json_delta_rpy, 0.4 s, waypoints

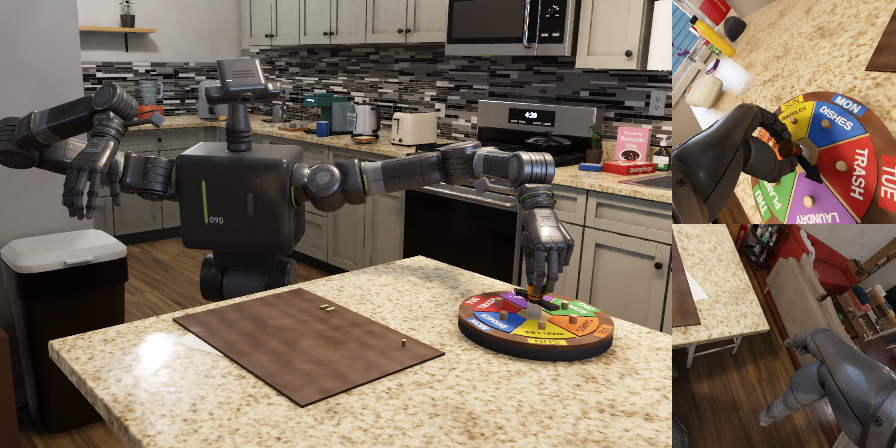R 410 -155 193, 0 0 -100, 100 0 0, 96, tips 15 -12 123, 21 106 124, 4 106 125, -13 107 122, -28 104 102. L 386 694 89, 0 0 -100, -95 -30 0, 25, tips 16 -28 124, 23 -68 125, 7 -68 124, -10 -43 56, -22 -42 51. Base. Camera 1620 566 484, -95 -19 -23, -20 98 1

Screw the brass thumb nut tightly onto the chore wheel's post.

{"right": {"position": {"x": 0.3, "y": 0.6, "z": 0.1}, "rotation": {"roll": -0.1, "pitch": 0.0, "yaw": 0.0}}, "left": {"position": {"x": -0.7, "y": 1.0, "z": -0.7}, "rotation": {"roll": 0.0, "pitch": 0.2, "yaw": -7.7}, "grip": 0.29, "thumb": {"thumb_x": 0.0, "thumb_y": 1.3, "thumb_z": 0.1}, "index": {"index_x": -0.5, "index_y": -2.3, "index_z": 0.2}, "middle": {"middle_x": 0.0, "middle_y": -2.3, "middle_z": 0.3}, "ring": {"ring_x": -0.3, "ring_y": 0.6, "ring_z": -0.2}, "little": {"little_x": 0.4, "little_y": 0.0, "little_z": -0.1}}}
